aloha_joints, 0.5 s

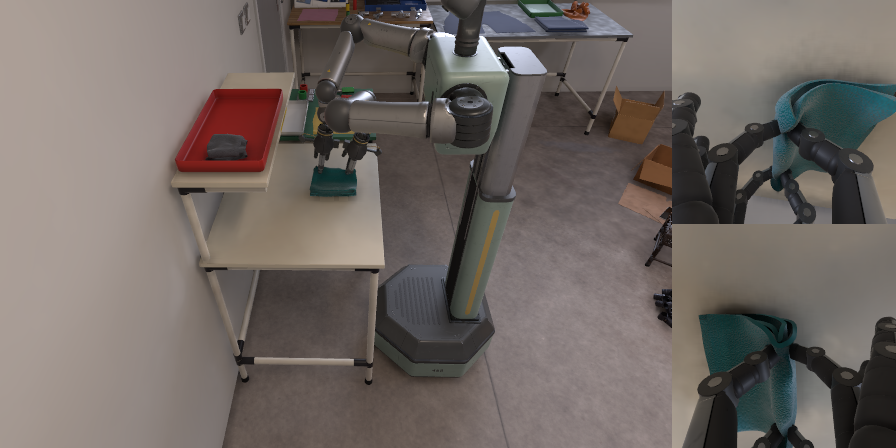R joints 98 36 -123 111 -55 -12 -109, 498 -169 59, 16 6 -99, 2 -100 -5, 5, tips 0 -12 144, 23 88 140, 0 11 146, -23 85 143. L joints 85 -14 -109 96 -72 -26 109, 389 -163 57, 30 -12 -95, 4 99 -11, 3, tips 0 12 142, 23 -82 143, 0 -9 145, -23 -83 143. Torso joints 766. Base. Camera 366 1243 1039, 4 -74 -67, -100 -3 -2
[1.483, -0.247, -1.903, 1.684, -1.261, -0.453, 1.901, 0.02, 0.000, 0.012, 0.142, 0.023, -0.082, 0.143, 0.000, -0.009, 0.145, -0.023, -0.083, 0.143, 1.704, 0.630, -2.142, 1.944, -0.968, -0.207, -1.905, 0.04, 0.000, -0.012, 0.144, 0.023, 0.088, 0.140, 0.000, 0.011, 0.146, -0.023, 0.085, 0.143, 0.766, 0.000, 0.000, 0.000]

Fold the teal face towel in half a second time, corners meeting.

[1.487, -0.245, -1.900, 1.690, -1.265, -0.450, 1.905, 0.00, 0.000, -0.006, 0.133, 0.023, -0.078, 0.145, 0.000, 0.024, 0.124, -0.023, -0.081, 0.144, 1.698, 0.632, -2.126, 1.942, -0.983, -0.206, -1.905, 0.00, 0.000, 0.010, 0.132, 0.023, 0.089, 0.140, 0.000, -0.025, 0.124, -0.023, 0.089, 0.139, 0.769, 0.000, 0.000, 0.000]
